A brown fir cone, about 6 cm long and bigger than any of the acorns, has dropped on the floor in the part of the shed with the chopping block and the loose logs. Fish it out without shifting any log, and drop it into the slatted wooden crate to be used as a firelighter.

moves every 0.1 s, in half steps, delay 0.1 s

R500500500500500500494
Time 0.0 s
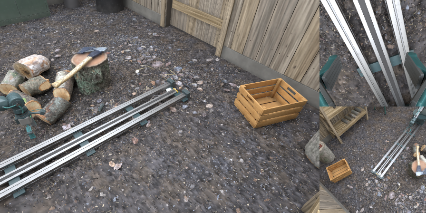C543 R329749456508600496536494407096e306686442

R496504512502502496500
R493512528506504492488
R486520551510508485500
R480526571514512480494
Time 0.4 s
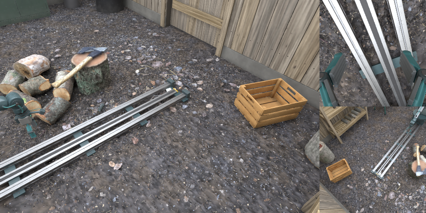C543 R328751461513599499533495406084e303688445

R471530589517512475500
R466534599518512473492
R456536605518514473500
R452536608519514476492
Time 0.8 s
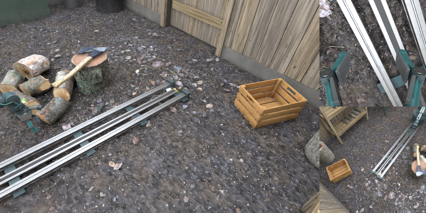C543 R322757478529596507525500403072e290695456

R449532606519514476500
R445532605519512476493
R440532602517512475500
R436532600517512475493
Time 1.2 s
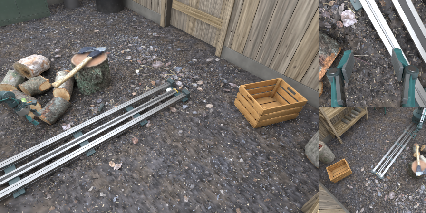C543 R312763497544589514518507402060e275704469

R433532598515512479500
R431530597513510482493
R428532594512508486500
R425532592510506489493
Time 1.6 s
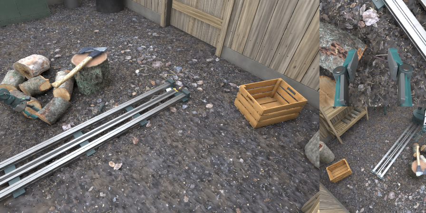C543 R300769515556581518512513402048e259713484

R422532588
R419534585502502496495
R421538581
R423542578
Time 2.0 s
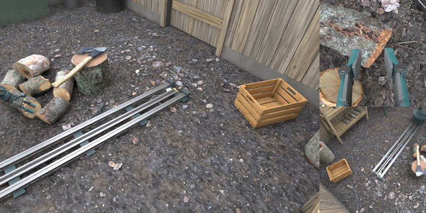C543 R286775531559579519511515402038e245720498

R439546563
R463552546
R485550530
R497542519
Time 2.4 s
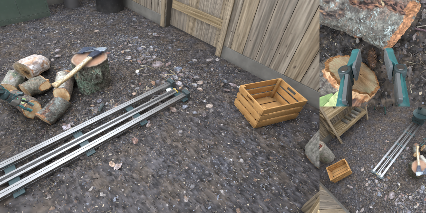C543 R278784540559579518511515402038e239728508

R502526510
R501514503
hold
hold
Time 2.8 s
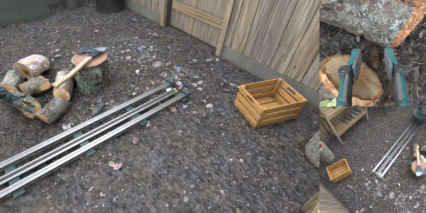C543 R278787542559579519511515402038e239732509

hold
R500504500500498509500
R499510502498498517500
R499518502498498526500
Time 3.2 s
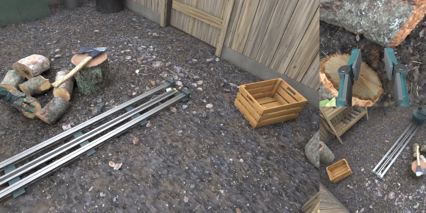C543 R278788542555581519511515402038e241731509

R498524504497498532500
R498528504496496538500
R496532504496496543500
R498532504496496543500
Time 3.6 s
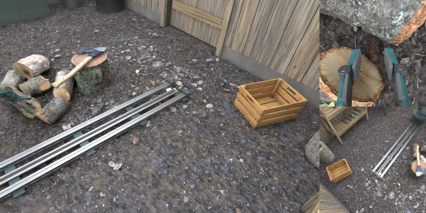C543 R278793542535592518509516402038e250730510

R498532504496496543500
R500530504497496541500
R499532506498496535500
R503540508498498521500
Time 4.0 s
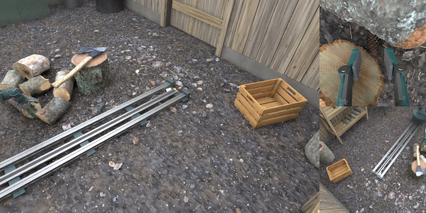C543 R277799543511598517508516402038e263733512

R505550507
R507552508
R508544506
R506530505
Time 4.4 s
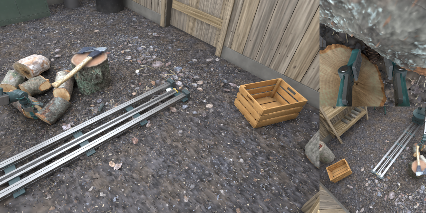C543 R278807544507598517507516402038e266740514

R503518504
R501510503
hold
R500502500500500500477
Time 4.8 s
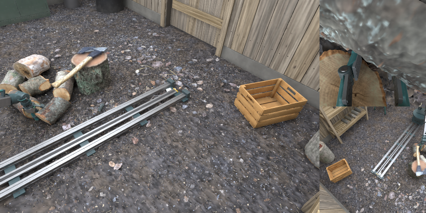C543 R279810545507598517507516402038e266743515

hold
hold
hold
hold
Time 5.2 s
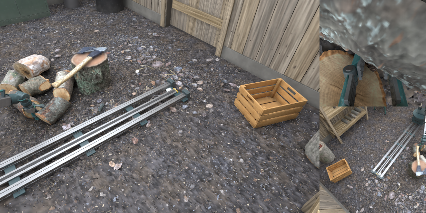C543 R279810545507598517507516402026e266743515

hold
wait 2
R499490497
R498478495
R495458493
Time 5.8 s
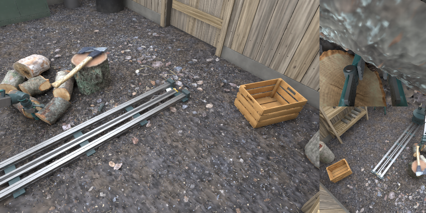C543 R279809545507598517507516402026e266741515

R491442491
R488422487
R487408485
R494392481499500497500
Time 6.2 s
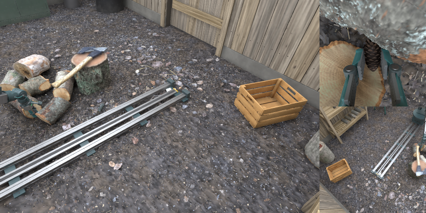C543 R277798543507598517507516402026e264730512

R505382480501498494500
R528384476502494487500
R551392474505492480500
R574402472507488472500
